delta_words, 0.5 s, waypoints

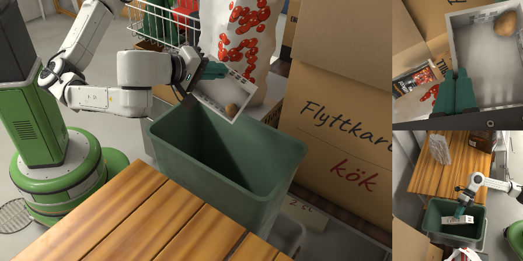R 54 438 687, 80 35 49, -41 91 1, 5. Camera 679, -1 68 73, 100 1 0

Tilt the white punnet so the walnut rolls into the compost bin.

R left 18 down 12 near 35 tipaway 20 cw 2 tipright 10 close 5
